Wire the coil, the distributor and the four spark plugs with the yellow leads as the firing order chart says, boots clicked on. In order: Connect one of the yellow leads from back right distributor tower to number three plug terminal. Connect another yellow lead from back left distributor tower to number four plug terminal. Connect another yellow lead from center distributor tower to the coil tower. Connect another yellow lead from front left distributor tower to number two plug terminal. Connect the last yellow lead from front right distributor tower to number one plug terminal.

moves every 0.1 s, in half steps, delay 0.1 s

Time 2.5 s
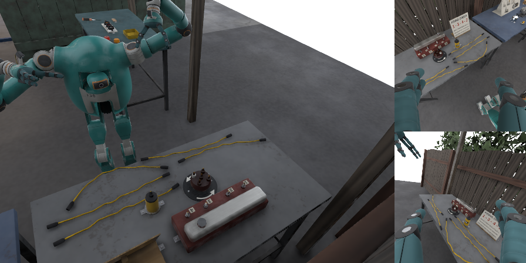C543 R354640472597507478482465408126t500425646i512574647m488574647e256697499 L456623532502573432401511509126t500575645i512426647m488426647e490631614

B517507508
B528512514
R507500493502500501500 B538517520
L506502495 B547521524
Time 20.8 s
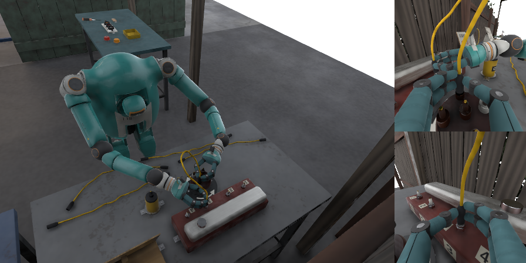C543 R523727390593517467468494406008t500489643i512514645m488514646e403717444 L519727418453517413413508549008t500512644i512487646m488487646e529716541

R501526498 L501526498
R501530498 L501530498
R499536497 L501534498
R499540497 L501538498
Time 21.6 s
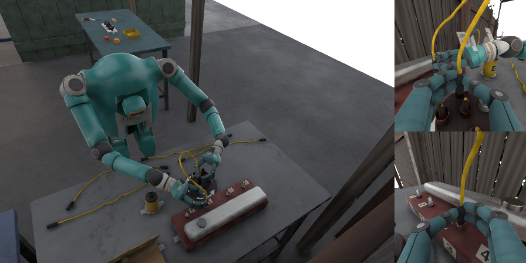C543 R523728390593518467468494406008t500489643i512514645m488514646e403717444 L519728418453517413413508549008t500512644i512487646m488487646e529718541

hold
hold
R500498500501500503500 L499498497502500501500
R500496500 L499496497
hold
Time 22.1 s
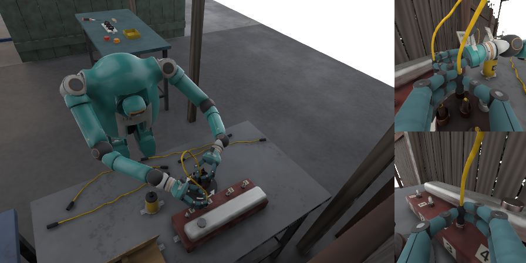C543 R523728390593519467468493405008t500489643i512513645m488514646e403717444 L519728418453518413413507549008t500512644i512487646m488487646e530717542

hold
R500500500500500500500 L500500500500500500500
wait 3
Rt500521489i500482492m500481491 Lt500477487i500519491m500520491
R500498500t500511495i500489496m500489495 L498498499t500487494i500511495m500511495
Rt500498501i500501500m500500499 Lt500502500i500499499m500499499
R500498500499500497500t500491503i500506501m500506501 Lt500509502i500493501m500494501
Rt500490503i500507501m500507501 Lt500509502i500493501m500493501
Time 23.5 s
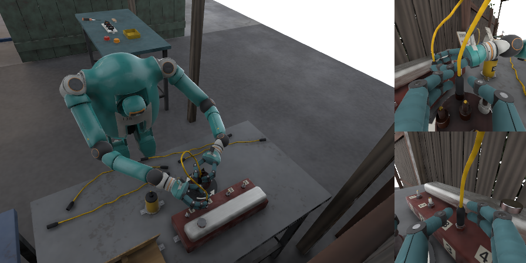C543 R523727390593518467468493406025t500478646i512520646m488520647e403717444 L519727418453518413413507549026t500522646i512480647m488479647e530716541

R488492504t500501500 L504496509t500499500
R471482506501500503500 L509490520501500498500
R448468509502496508500 L513480533
R428458508505492515500 L509472540508502495500
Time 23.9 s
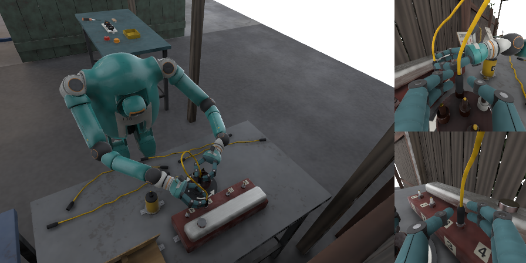C543 R518725391593520468468493405024t500479646i512520646m488520646e397721445 L520726421453518413413508549024t500521646i512480647m488480647e532715545

R415456505509486528500 L499472537519506488500
R411460501510482538500 L489476526528508484500
R408464499509480540500e445458437 L483482520532508482500
R403472498509480540500e448454443 L479486515530508481500
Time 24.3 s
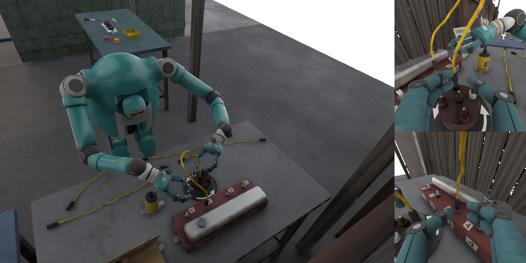C543 R500716392589541478479493402024t500479646i512520646m488520646e384717435 L519720428452535419416508553024t500521646i512480647m488480647e541701549

R397474497507482539500e446452447 L476486513530508481500
R393474492504482537500e444448453 L471486510528508480500
R390482490504482537500e445452460 L466490510529508478500
R390484490503484534500 L461490507529508478500
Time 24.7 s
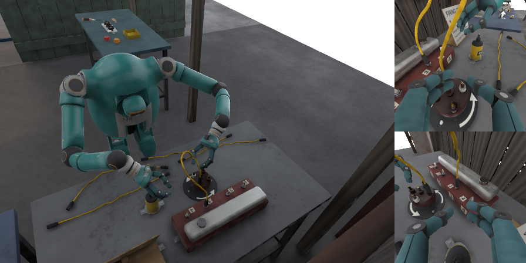C543 R477712391576565491494493400024t500479646i512520646m488520646e372707425 L514718431455558432420508560024t500521646i512480647m488480647e546687544

R388490489501486533500 L459494506529508478500
R387494486500486531500 L456496504527508479500
R386498484499484530500 L453500505525508478500
R388504485499484530500e447468492 L451504504525508478500
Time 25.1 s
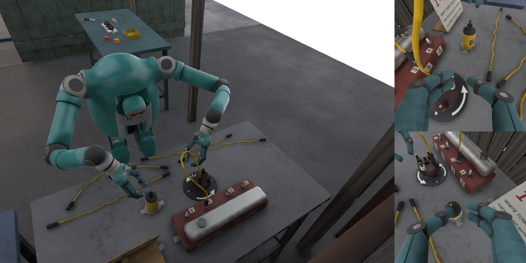C543 R452711389559581498506493400024t500479646i512520646m488520646e359699420 L505717433463577448425508566024t500521646i512480647m488480647e546679533

R388508485498486531500e448472497 L451506501525508478500
R387512482496488530500e444474499 L451510501525508478500
R388518480494488529500e439468501 L451514504523508477500
R390522481494486529500e431456503 L451518504524508475500
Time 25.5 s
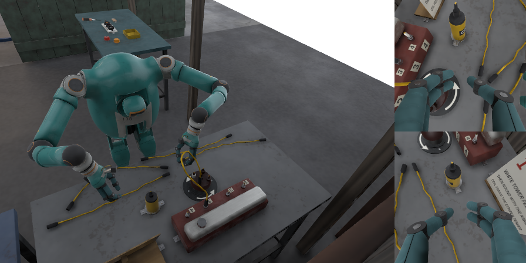C543 R431712385543590500516493402024t500479646i512520646m488520646e350694420 L496719433472589463429507570024t500521646i512480647m488480647e542675522

R391524479494486529500 L454520503523508474500
R392530478494488529500 L455526501522506476500
R395536477493488528500e441462514 L457528502522506476500
R398540476490486529500e444462516 L460530504522508476500
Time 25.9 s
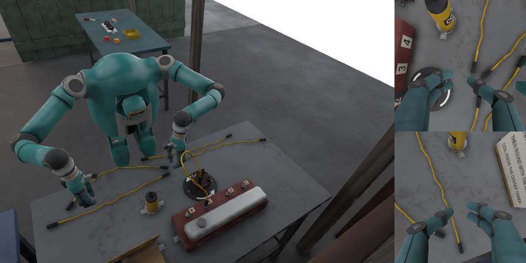C543 R406718381523597499527493404024t500479646i512520646m488520646e336687422 L486724434488597480435507575024t500521646i512480647m488480647e535671508

R399544477489486531500 L463534504521508473500
R405550476489486531500 L467538504520506475500
R410556475487486530500 L471544506517506475500
R418558477487488525500 L475546506515506479500
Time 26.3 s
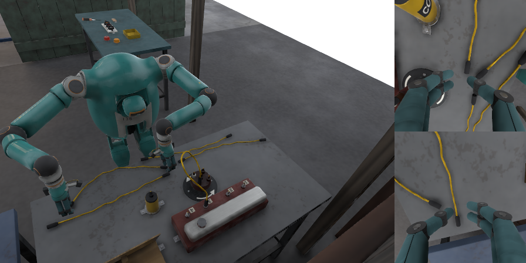C543 R382729375499600492540493409024t500479646i512520646m488520646e324681426 L478732436509600498441507580024t500521646i512480647m488480647e520671492

R436556483492492516500 L480546507511504486500
R455548485495496509500 L488540504504502493500
R475536492 L493530503
R489522496 L497516501500500500500
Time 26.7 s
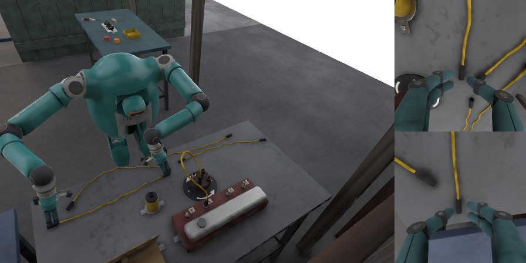C543 R369740371489598486546493411024t500479646i512520646m488520646e320682429 L474741437518598504444507582024t500521646i512480647m488480647e515675489

L500508500
hold
R502500501 L500500500
hold
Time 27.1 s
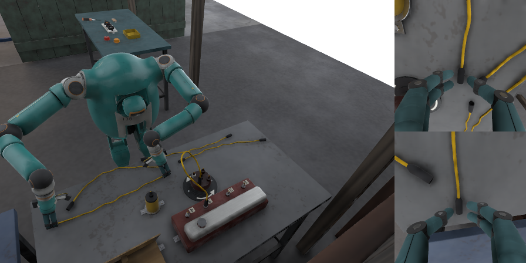C543 R368742371489598486546493411024t500479646i512520646m488520646e320682430 L474743437518598504444507582024t500521646i512480647m488480647e515675488

hold
R500506500 L502506501500502500500
R500512500499502502500 L502512501
R500516500 L503516502500502500500
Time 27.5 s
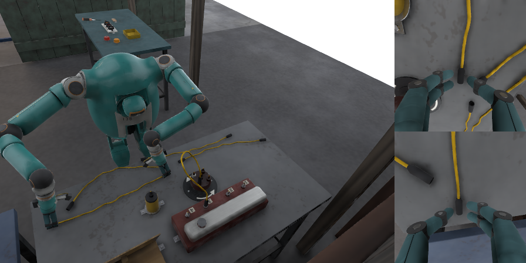C543 R368743371489598486545493411024t500479646i512520646m488520646e320683430 L474744437518598504445507583024t500521646i512480647m488480647e515676489

R502514501499502502500 L502516501500502500500
R502518501 L501518503
R500520500 L499520502
R498520499 L500518500
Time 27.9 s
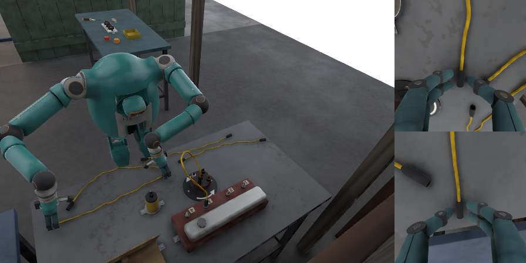C543 R368747371487598486544493411024t500479646i512520646m488520646e320685430 L475747438518598504445507583024t500521646i512480647m488480647e515678489

R500516500t500503500i500497500m500497500 L501516498t500497500i500503500m500503500
R500514500t500507498i500496499m500495499 L501514498t500493498i500505499m500505499
R500510500t500503500i500498500m500497500 L500510500t500497500i500503500m500502500
R500510500t500507498i500495499m500495499 L500510500t500492497i500506498m500506498
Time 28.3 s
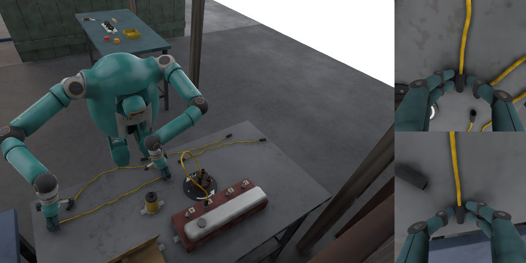C543 R368749371487598485544493411019t500481645i512518646m488518646e321685430 L474750437518598503445507583019t500519645i512482646m488483647e514679489

Rt500515494i500489496m500489496 Lt500486495i500511496m500512496
Rt500517493i500487495m500487495 Lt500486495
Rt500521489i500483493m500481492 Lt500480490i500516494m500518492
Rt500522488i500482492m500480491 Lt500478488i500517493m500520491
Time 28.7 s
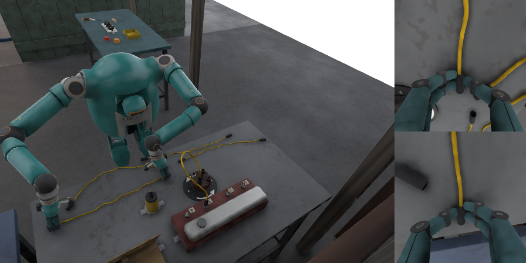C543 R368750371487598486544493411009t500488643i512513645m488514645e321686430 L474750438518598503445507583009t500513643i512487645m488486646e514679489

Rt500523487i500482492 L503506499t500477488i500518493
Rt500523488 Lm500520491
hold
Li500518492
hold
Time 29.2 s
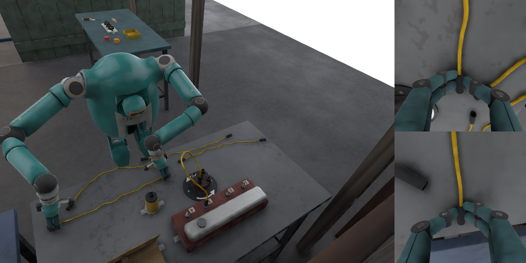C543 R368750371487598485544492411008t500488643i512513644m488514645e321686430 L474750438518598503445508583008t500512643i512487645m488486645e514679489

R500504500 L502504501
R502492501 L503498499
R506478506502502501500 L503488499
R517456515500510500500t500520489i500483493m500482492e503492495 L507468500496500507500
R527442525500522500500t500515493i500488496m500487495 L511454502491500515500t500482491i500514494m500516493
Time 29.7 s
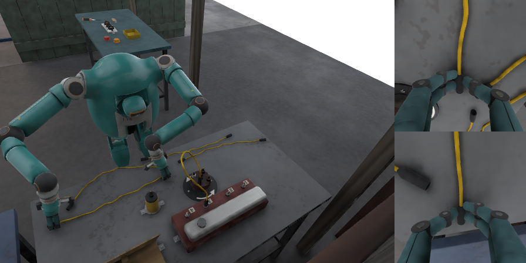C543 R369747372487598486543493410008t500488643i512513645m488514645e321685429 L475749437518598503445507583008t500512643i512487645m488486645e515679489

R536444533501538498500 L513456501486500524500t500485493i500512495m500514494
R540454535501548498500m500486495 L513462501480500530500
R541464536502554501500i500487495e528492480 L515468502479498532500
R543468537502554501500t500517492i500486494m500485494e529478478 L518468501479496532500t500483492i500513495m500515494
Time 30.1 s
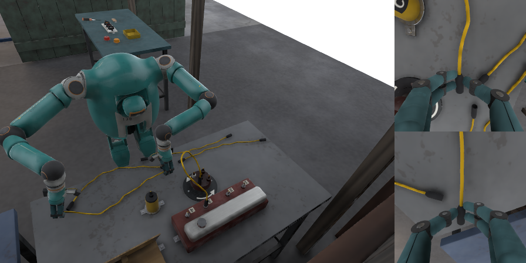C543 R376736379484598490515493401008t500488643i512513645m488514646e323684427 L477740437499600491444507582009t500512643i512487645m488486646e525676497

R546470539501554498500t500520490i500484493m500483493e529470478 L518470501480494530500t500484492
R548470540501556498500t500523488i500482492m500481491e529468478 L518470501478494529500t500484493
R549476539502556501500t500520490i500484493m500482493e532470477 L518476501479494527500
R549476539500554500500t500519491m500483493e531470479 L519476500479494527500
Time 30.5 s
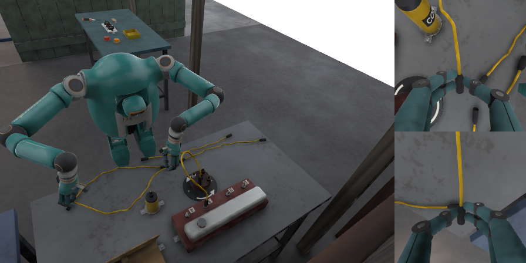C543 R388729389481598499470493405008t500489643i512513645m488514646e331676421 L481732437477593473438507578009t500512644i512487645m488486646e538678514

R550476537499554495500t500516493i500487495m500486495e523468486 L519474500480494525500
R547478538496554491500m500485494e514470492 L519476500480494525500
R546478537490552485500i500486495e501480498 L519476500479494523500
R547482535485550479500e492492502 L519482500481494521500
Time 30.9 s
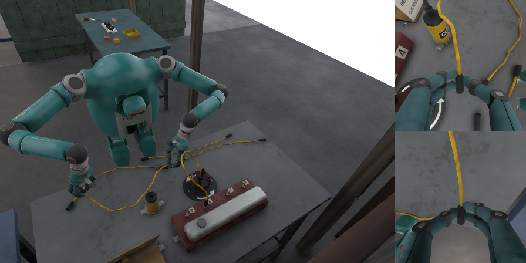C543 R398723397487599501436492424008t500488644i512513646m488514646e335670419 L485726437462582458433508574009t500512644i512487645m488486646e543681527

R545486534478548478500 L516484500483494520500
R543484533476544478500 L517482499482494519500
R545486534473544479500 L517482499482496519500
R545488534470544480500 L519486500482496519500
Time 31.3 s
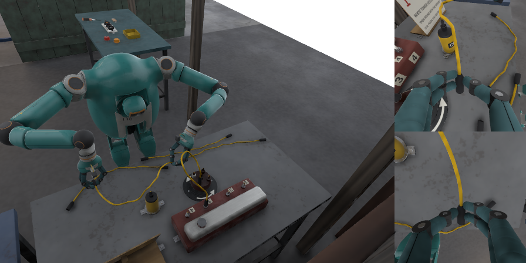C543 R408720404501599484413493451008t500488644i512513646m488514646e334671419 L488722436453570446429507570009t500512644i512487645m488486646e545685537

R549488531468542483500 L519486500480496518500
R549490531468542488500 L519486500480494518500
R553490532464542490500e584508476 L520484498479494520500
R557490534461538491500e604490474 L522484499476494521500
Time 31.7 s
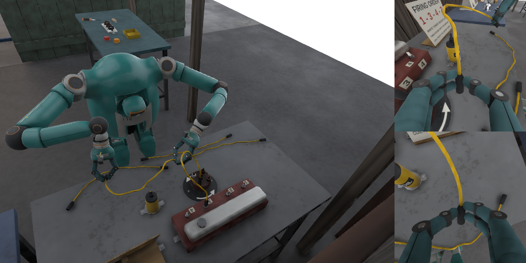C543 R419718410502591459402494482008t500488644i512513646m488514646e346674416 L492719436447554435426507566009t500512644i512487645m488486646e545689545

R564488533456528492500e621480477 L524484498475494522500
R566492534452518495500t500517492i500486494e636472486 L526488499474494524500
R568490534452510495500e645438498 L525484497471492522500
R566494530454506496500m500484494e653408517 L525488497474492520500
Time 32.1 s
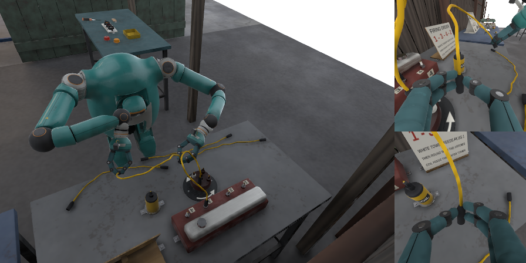C543 R433715416498572431400496498008t500488644i512513646m488514646e374666412 L498715435444531423421507561009t500512644i512487645m488486646e542700554

R566494526452504499500e665398540 L528486496478492517500
R567496521449502500500t500520490i500484493m500482493e671408569 L530488497481490512500
R567498517449500500500t500523488i500481492m500480491e665432591 L528490496489490507500
R569498513447498499500t500525485i500479490m500478489e648456607 L529488494495488504500
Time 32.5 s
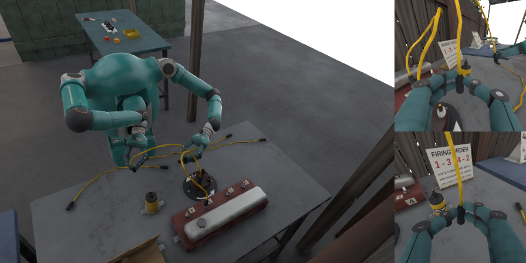C543 R448713420498540409400497501008t500488644i512513646m488514646e410647426 L504712434447515417416507554009t500512644i512487645m488486646e537709557

R582498507456496499500t500524487i500480491m500479490e624476609 L535490493499486502500
R598496500469494500500t500519491i500484494m500483493e590494591 L542490492498484499500
R608502487486488501500t500521489i500482492m500481492e554508558 L547498491500480500500
R609502470496482502500t500524487i500480491m500479490 L551498489500478500500
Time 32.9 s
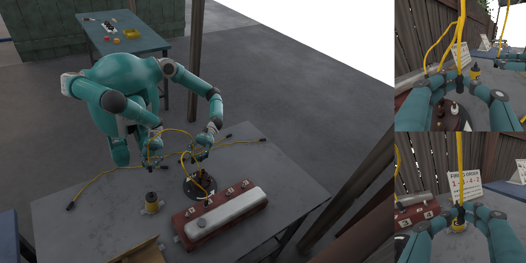C543 R468712420503516401400497497008t500488644i512513646m488514646e431645445 L513710432457514411410507544009t500512644i512487645m488486646e538707559

R604502450501478503500t500525486i500479490m500478490 L548502486500478500500
R596508436501472503500 L546512485500478500500
R586512423501468503500 L541516485500478500500
R575516414501468503500 L535522484503478499500
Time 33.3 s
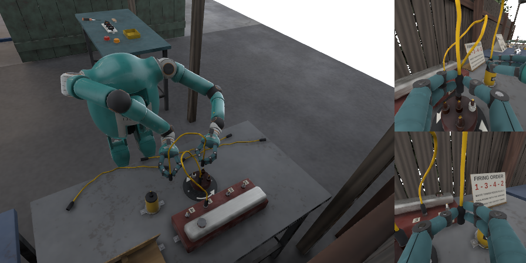C543 R489713407520516403402495479007t500489644i512513646m488514646e432647446 L523712429472514405405507529009t500512644i512487645m488486646e540703559

R562518404501474503500 L526522483500480500500
R553520399501480503500 L522522483500484500500
R541522408502486504500 L515522486
R530520422502492501500 L512516488500496500500
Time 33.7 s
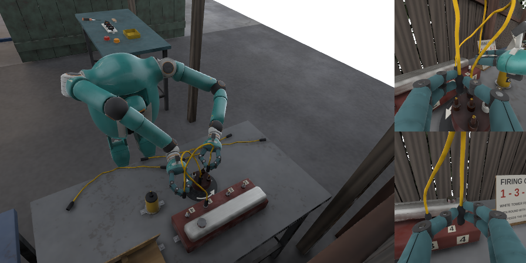C543 R502716387533516407406493465007t500489644i512513646m488514646e429654441 L528716426483514402402508518009t500512644i512487645m488486646e544694556

R518516446502496501500 L503516490
R511512467 L502504492
R503508483t500524486i500480490
R500506493t500519491i500484493m500483493 L500504500
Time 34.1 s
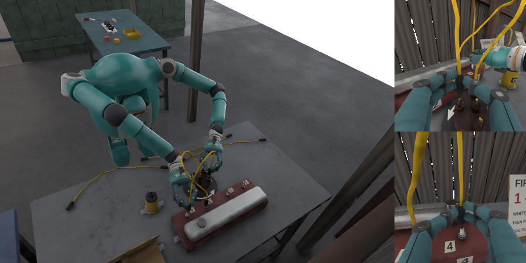C543 R505718379535516408407493464007t500489644i512513646m488514646e429660440 L529718424484514402402507517009t500512644i512487645m488486646e543698555

Rt500517492i500485494m500484494
Rm500484493
Rt500518491
hold
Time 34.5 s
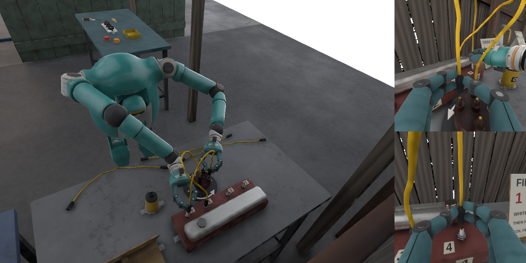C543 R505719378535517408407493464008t500488644i512513646m488514647e429660440 L529719424484514402402507517009t500512644i512487645m488486646e542699555

R499502502
R499506502 L499504502503500499500
R497510501 L501508503
R497510501501500498500 L502508501503500499500
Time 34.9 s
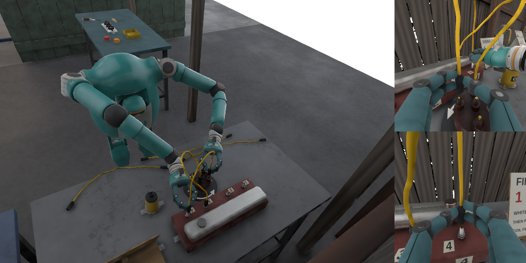C543 R505720378535517408407493464008t500488644i512513646m488514647e429661440 L529719424484515402402507517009t500512644i512487645m488486646e543697555

R496510502 L499512502
R496510502 L501506503503500499500
R497510501502500501500 L501510503
R500510500 L503508499
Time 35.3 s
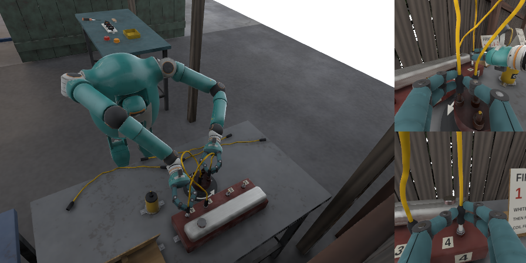C543 R504722379535517408407494464008t500488644i512513646m488514647e428662440 L529721425484517403402507518009t500512644i512487645m488486646e543696555

R500512500 L500514500
R500512500 L500512500
R500510500 L500510500e496510500
R500510500 L500510500e496510500
